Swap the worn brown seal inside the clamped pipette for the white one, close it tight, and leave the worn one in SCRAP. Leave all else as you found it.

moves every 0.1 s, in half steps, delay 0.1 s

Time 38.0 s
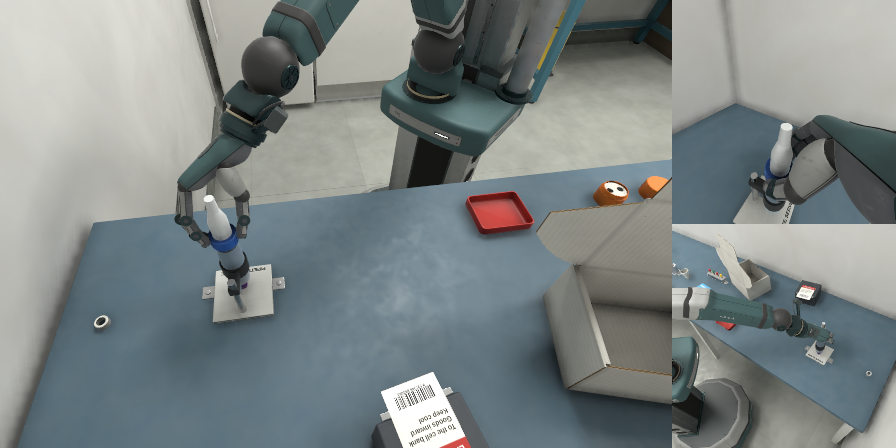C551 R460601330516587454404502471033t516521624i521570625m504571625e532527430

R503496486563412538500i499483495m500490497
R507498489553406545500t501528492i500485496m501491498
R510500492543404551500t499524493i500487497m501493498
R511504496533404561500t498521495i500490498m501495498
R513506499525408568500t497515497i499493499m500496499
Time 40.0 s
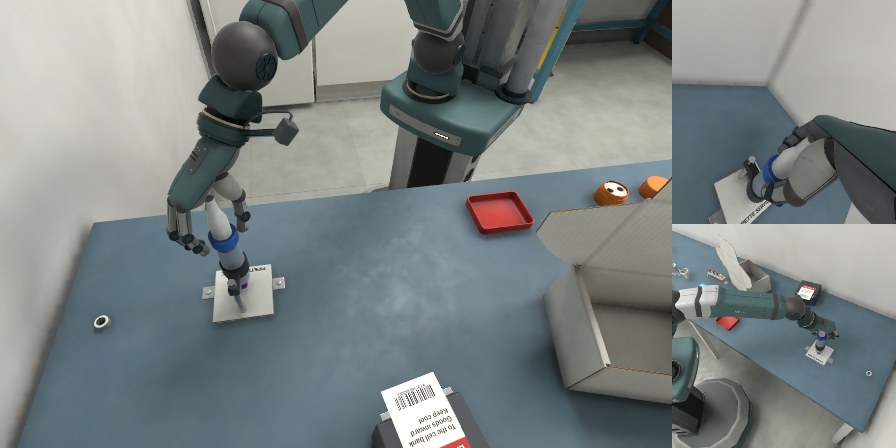C551 R459601329515597479415502447046t516516624i521577625m504578626e528532424

R498504516432566476500t499506500i500495500m500494500
R499504514440548484500
R502506511455530491500i500495500m500494500
R501504506474514496500t500501500i500501500m500499500
Rt501510498i500495499m500498499
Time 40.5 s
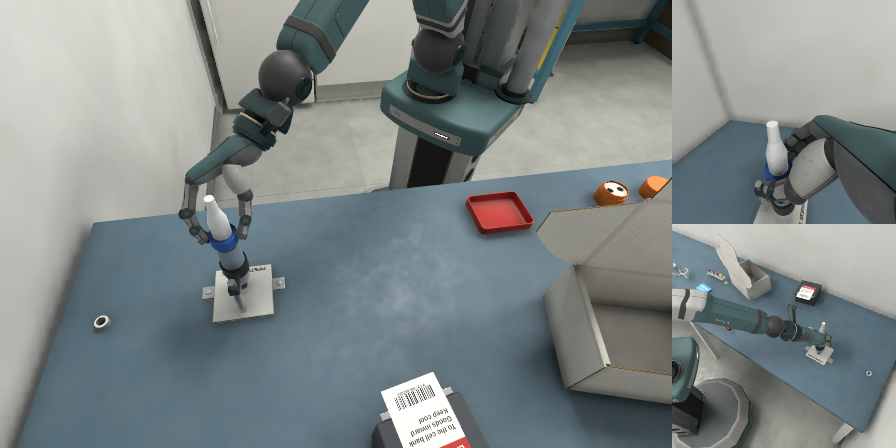C551 R459601330509570429401502490037t515520625i521572625m504572626e533526433

R498500500t502523494i499487497m500493497
R498500500500500500500t503534489i499480494m501490496
Rt503531490i499483495
R498498500504498501500m501490497
R497496497518490502500t502528492i500485496m500491498
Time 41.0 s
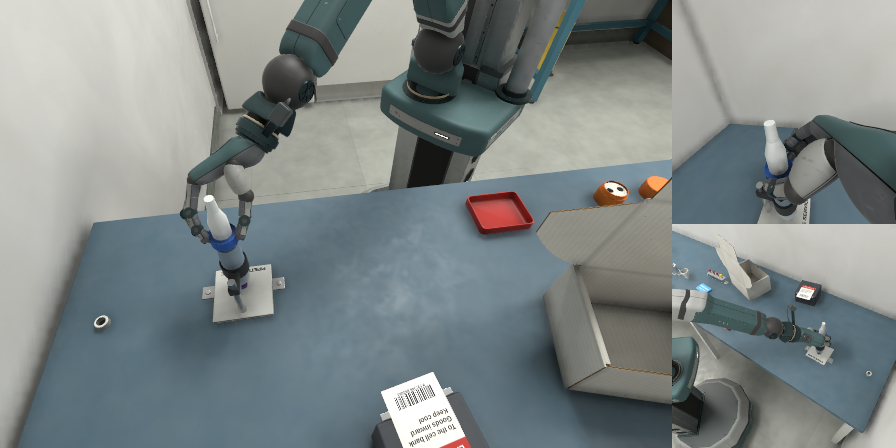C551 R460601330508568428400503491033t515522624i521569625m504570624e533525433

R496494493535478506500t502526493i500486497m500492498
R496494489554462513500t501523494i500489497m500493498
R497494485565444520500t501518496i499492499m500495499
R500496484567426530500t500514497i499494499m500496499
R504498484563412538500t500512497i500496499m500498499
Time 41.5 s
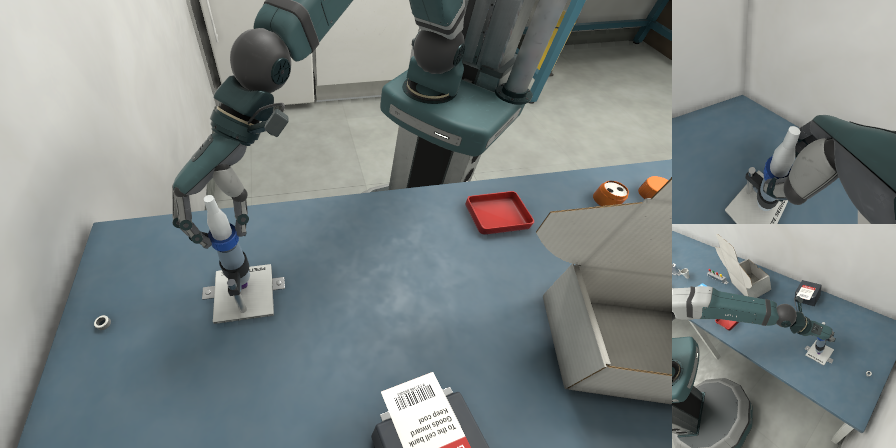C551 R459601329516593467409502459033t515521624i521569625m504570625e530529429

R507500487555406546500t500510498i500497499
R511502490545402552500i500498500m500499500
R514504495535402560500t500515497i500495499m500498499
R515506499527406568500t500521495i500490498m500495499
R514508503516418572500
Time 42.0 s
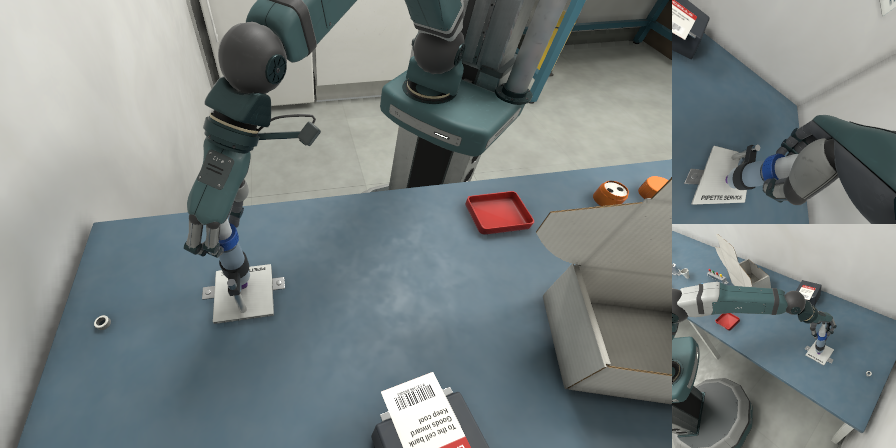C551 R460601329475597509471501404034t516521624i521570625m504570625e529533423

R511510505508432572500t500521495m500494498
R509510504500450562500t500520496
R505510503498468545500t499514497i499493498m500496498
R498506500500492510500t500505499i500497499m500499499
R493500496504516474500t500499500i500501500m500501500
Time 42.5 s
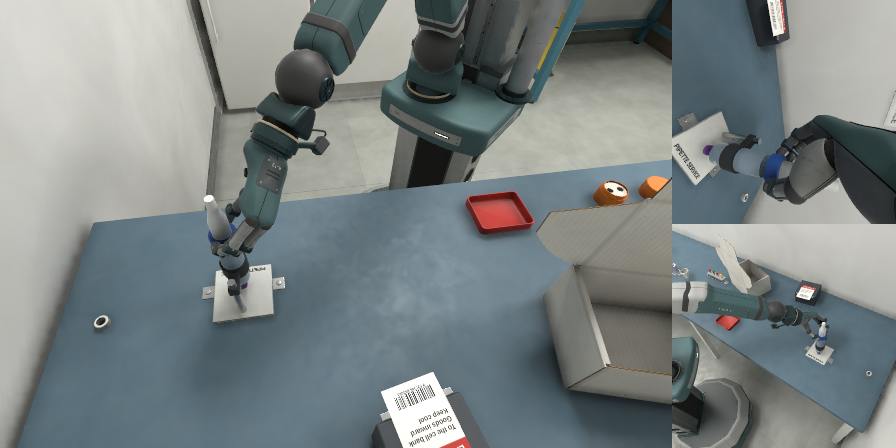C551 R461601330430571490516502401034t515521624i521570625m503570625e536526429

R489496493504538448500t501497500i500503500m500503500
R487494493499556434500t501496500i500505501m500505501
R485494494490572430500t500496500i500506501m500507500
R484494498482586430500m501504500
R485496503472594436500t499499500
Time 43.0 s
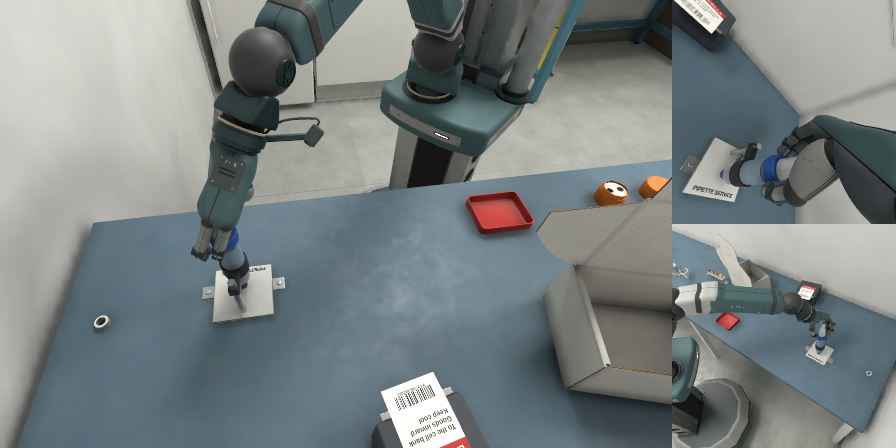C551 R460601329477597509469501405045t516516624i521576625m503577626e530532424

R488498505462596444500
R491498510451594454500t500501500
R493500513442590460500
R496502516436580468500
R498504516434566476500t500505500i500495500m500495500
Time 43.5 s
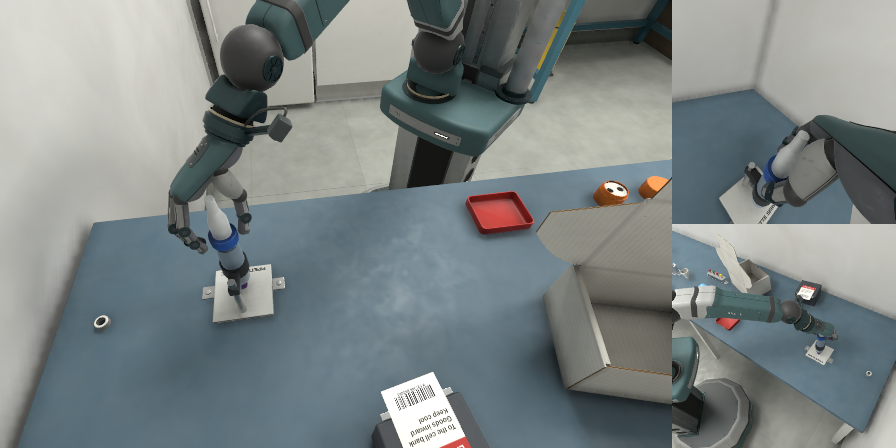C551 R459601329516595472411502454046t515516624i521577626m504577626e529530427

R501504515440548484500
R500504508457530492500t500505500i500494500m500494500
R498500500492506498500t500502500i500498500m500499500
R497498493526484504500t501512498i499493499m500497499
R496496489553462512500t502524494i499486496m500493497
